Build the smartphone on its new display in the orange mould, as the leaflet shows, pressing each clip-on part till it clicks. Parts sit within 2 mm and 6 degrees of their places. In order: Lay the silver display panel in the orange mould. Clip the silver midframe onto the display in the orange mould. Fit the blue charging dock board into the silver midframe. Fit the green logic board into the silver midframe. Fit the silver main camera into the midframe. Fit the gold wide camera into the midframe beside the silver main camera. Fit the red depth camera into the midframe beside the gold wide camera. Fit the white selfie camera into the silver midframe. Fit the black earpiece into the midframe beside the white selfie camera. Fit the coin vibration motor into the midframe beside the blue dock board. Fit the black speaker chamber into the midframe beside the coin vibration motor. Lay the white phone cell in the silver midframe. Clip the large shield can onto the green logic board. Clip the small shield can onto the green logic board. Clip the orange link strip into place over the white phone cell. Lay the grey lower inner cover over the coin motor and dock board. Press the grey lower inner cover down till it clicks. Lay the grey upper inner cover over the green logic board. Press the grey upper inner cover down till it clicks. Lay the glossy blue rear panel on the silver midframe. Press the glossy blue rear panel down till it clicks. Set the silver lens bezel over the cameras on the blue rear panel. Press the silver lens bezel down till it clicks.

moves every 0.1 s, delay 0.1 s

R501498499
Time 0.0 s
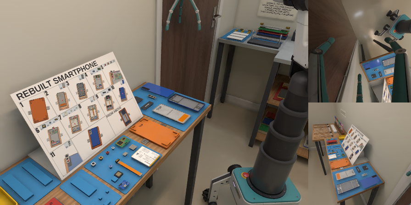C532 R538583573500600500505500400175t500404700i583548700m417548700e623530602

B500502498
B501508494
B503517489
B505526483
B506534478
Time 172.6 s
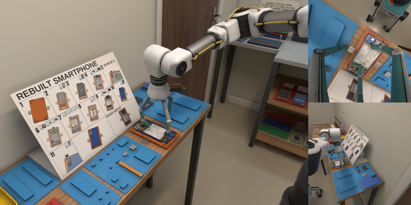C532 R508644436505600507443509418086t500448700i541525699m459525699e584553473

Ri476501496m523501497
Rm522501497
Ri477502497m521501497
Ri478502497m520501497
Ri479502497m519501498
Ri480502497m518501498
Rm517502498
Ri481503498m516502498
Ri482503498
Ri483503498m515502499
Ri484503498m514502499
Ri485503498m513502499
Rm512503499
Ri487502499m511503499
Rm510503499
R499495497i488502499
R499489496i489502499m509503499
R498483495499500501500i490501499m508502499
R497482493497500502500i502499500m498499500e503490504
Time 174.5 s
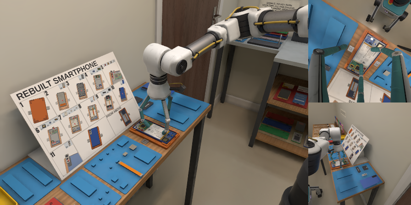C532 R507642435505600507443508418083t500448700i535529699m464528699e583553473

R497485494497500502500i512498501m490498501
R498491495i513498501m489498501
R499496497499500501500
hold
hold
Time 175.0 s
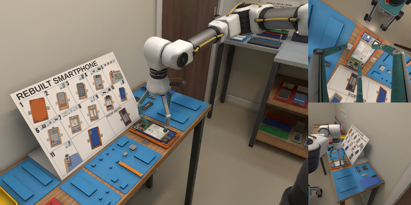C532 R506637433503600504443505418091t500448700i545526699m456526699e584550474

hold
R495498492t500506500i495497500m505497500
R490497485t500511500i490494500m510494500
R485496480501500499500t500512500i490494500m510494500
R484496479t500512500i490494500m510494500
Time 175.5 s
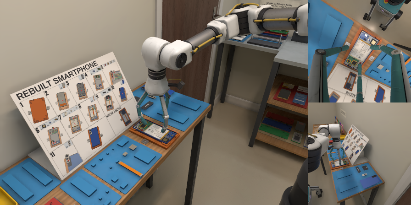C532 R504637431502600504443504418075t500456700i538522699m462522699e582550473

R484497479t500512500i490494500m510494500
R485498479501500500500t500512500i490494500m510494500
R485498480501500500500t500512500i490494500m510494500
R484499480501500499500t500502500i498499500m502499500
R484499479501500499500t500506498i492496498m508496498
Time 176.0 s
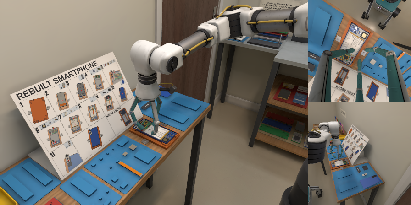C532 R497636422504600505443506418038t500475700i523513699m477513700e572551467

R484500479t500503500i498499500m502499500
R484501479501500500500t500504500i497498500m504498500
R485502480501500500500t500501500i497498500m503498500
R485502480t500509497i488493496m512493496
R486502481501500500500t500501500i499500500m500499500
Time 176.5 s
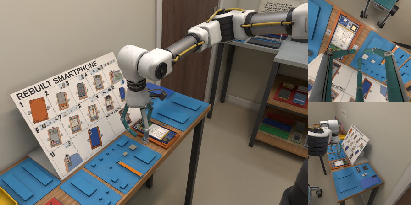C532 R490637413505600506443508418028t500479699i518510699m483510699e563553460

R490501487t500505499i495497499m505497499
Rt500495502i506503503m494504503e494497496
hold
hold
Rm498501500
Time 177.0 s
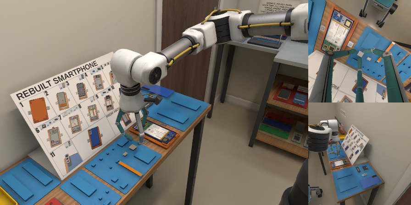C532 R486638409505600507443509418027t500480699i517510700m483510700e558553455

R500500499
R496510503
R493520506
R493522505
R496516502
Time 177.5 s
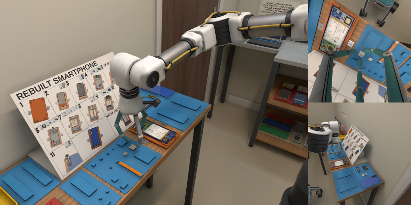C532 R485642411505600507443508418029t500479699i518510700m482511699e558554455

hold
hold
hold
R501500499t500503500i497499500m502498500
Rt500505500i495497500m504497500
Rt500505500
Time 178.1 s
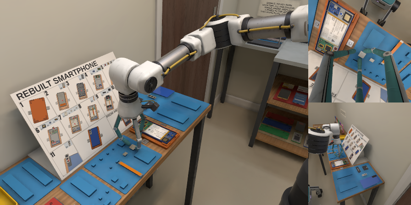C532 R484645411505600507443508418029t500479699i518510700m482511699e558556454

R500499498t500505500i496498500m504498500
Rt500502499i497498499m503499499
Rt500506498i491495497m508496497
Rt500507497i488494495m511494496
Ri488495496
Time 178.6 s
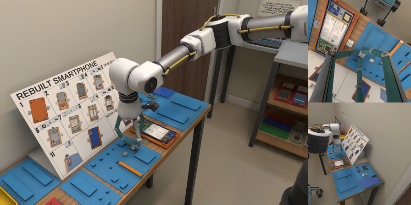C532 R484645411505600507443508418015t500487698i513506699m486507699e558556454

Rt500503499
hold
hold
hold
hold
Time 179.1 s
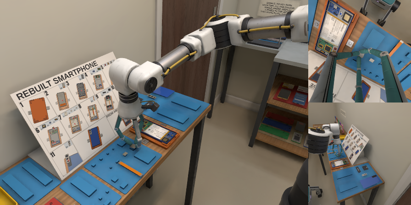C532 R484645411505600507443508418009t500494696i511501698m486505699e558556454

hold
R500497499
R501494500
R502485504
R504478511501500499500
R507479527503500498500
R511485543504500497500
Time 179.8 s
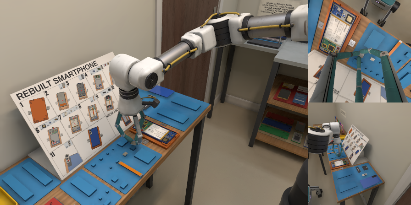C532 R485641413505600507443509418009t500494696i511501698m486505699e558554455

R514493552505500496500
R514497553505500497500e517490517
R512500545504500497500
R509501534503500498500
R506501520502500498500
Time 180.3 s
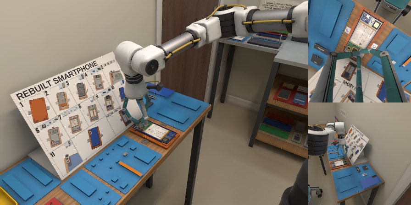C532 R490638435509599513444516419009t500494696i511501698m486505699e565549463

hold
hold
hold
hold
R500503497502505501500
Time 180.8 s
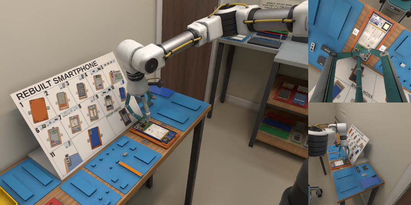C532 R491638440511598515444519419009t500494696i511501698m486505699e567549464

R500507496504510503500
R501510495506514503500
R501510496506513503500
R501509497504509502500
R500508498
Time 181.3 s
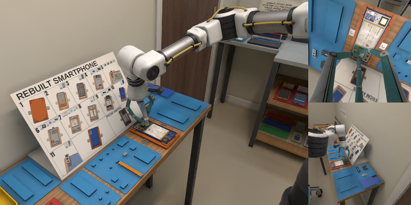C532 R491642439510597520431521430009t500494696i511501698m486505699e566552463

R500509498
R500511498
R501512499
R502515500
R502514501
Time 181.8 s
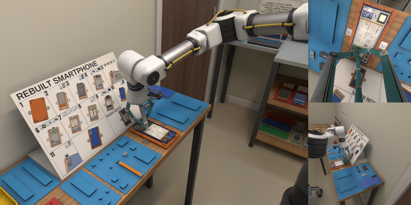C532 R491645439509597520430521432009t500494696i511497697m486501698e565554461

R503512501i490504499
R503505501
R503499501
R503497501
hold
